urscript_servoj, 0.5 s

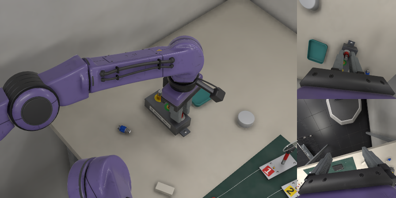R joints 140 26 69 115 105 93 -133, 357 -34 198, 0 0 -100, 0 100 0, 94. L joints 103 1 23 25 4 -92 142, 701 202 51, 5 0 -100, -96 -27 -5, 22. Torso joints 638. Camera 220 -324 1021, 36 49 -79, 84 -55 4
servoj([2.4464, 0.4572, 1.2084, 2.0029, 1.8291, 1.6286, -2.3135]) # right
rq_move(0) # right
servoj([1.7928, 0.0220, 0.4066, 0.4324, 0.0660, -1.6077, 2.4776]) # left
rq_move(196) # left
set_torso([0.638])

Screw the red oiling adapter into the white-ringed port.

servoj([1.8094, 0.0248, 0.3898, 0.4633, 0.0713, -1.5805, 2.5650]) # left
